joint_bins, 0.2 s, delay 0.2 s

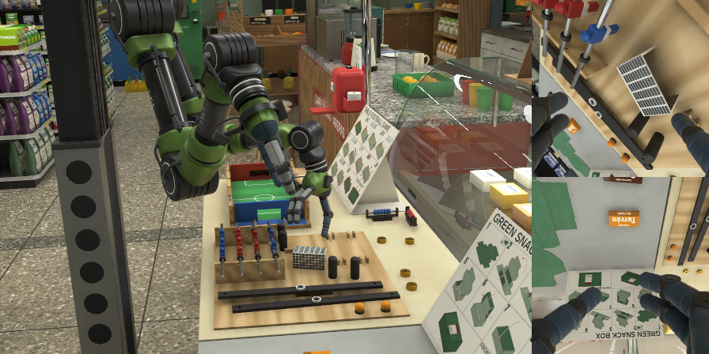R joints 64 27 121 0 -104 -150, 345 -665 1210, 35 2 -94, -6 100 0, 36, tips 0 -27 145, 12 26 147, -12 26 147. L joints -36 15 84 -2 -81 -101, 458 -160 916, -27 -56 -79, 73 42 -54, 100, tips 0 59 146, 12 -58 146, -12 -57 147. Torso joints 727. Base. Camera 234 -1723 1559, 7 95 -31, 100 -8 -4

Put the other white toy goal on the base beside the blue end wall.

128 128 128 128 128 128 72 128 128 128 128 128 128 128 128 128 111 132 120 101 140 93 202 128 128 128 128 128 128 128 128 128 128 128 128 128
